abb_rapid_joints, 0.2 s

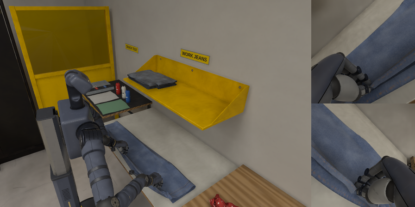R joints -13 70 -28 120 18 -23 40, 400 -284 792, 17 8 -98, 89 42 19, 0, tips 14 42 125, 24 52 126, 3 52 127, -13 47 122, -28 49 109. L joints 27 36 -93 129 -22 -96 94, 332 88 790, 19 1 -98, -98 -7 -19, 0, tips 15 -39 125, 22 -51 126, 4 -49 125, -13 -47 121, -28 -49 110. Torso joints 720. Base. Camera -12 -1075 1832, 41 79 -45, 89 -46 1
T_ROB_R: MoveAbsJ [-13.5,69.8,-28.4,119.7,17.6,-23.3,40.1], vmax, fine, tool0;
T_ROB_R: g_MoveTo 0.0;
T_ROB_R: Set_thumb [13.7,42.2,124.7];
T_ROB_R: Set_index [23.9,52.2,125.9];
T_ROB_R: Set_middle [3.2,51.5,126.5];
T_ROB_R: Set_ring [-13.0,46.9,122.1];
T_ROB_R: Set_little [-27.7,49.1,109.2];
T_ROB_L: MoveAbsJ [27.4,36.2,-92.6,128.6,-22.3,-96.0,94.1], vmax, fine, tool0;
T_ROB_L: g_MoveTo 0.0;
T_ROB_L: Set_thumb [15.4,-39.1,125.3];
T_ROB_L: Set_index [22.1,-51.0,125.9];
T_ROB_L: Set_middle [3.9,-49.4,125.3];
T_ROB_L: Set_ring [-12.7,-47.1,121.3];
T_ROB_L: Set_little [-27.9,-49.0,109.6];
Set_torso [719.9];
Set_base [0.0,0.0,0.0];

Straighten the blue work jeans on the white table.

T_ROB_R: MoveAbsJ [-16.1,70.3,-27.3,119.8,13.8,-21.7,43.2], vmax, fine, tool0;
T_ROB_R: Set_thumb [18.4,73.4,109.4];
T_ROB_R: Set_index [19.3,35.7,118.4];
T_ROB_R: Set_middle [4.6,41.4,121.2];
T_ROB_R: Set_ring [-12.9,47.2,122.0];
T_ROB_R: Set_little [-27.7,49.9,109.2];
T_ROB_L: MoveAbsJ [26.4,35.8,-93.5,128.4,-24.1,-96.7,94.4], vmax, fine, tool0;
T_ROB_L: Set_thumb [19.2,-72.0,109.0];
T_ROB_L: Set_index [18.8,-31.9,116.8];
T_ROB_L: Set_middle [4.7,-40.4,120.1];
T_ROB_L: Set_ring [-12.6,-47.2,121.2];
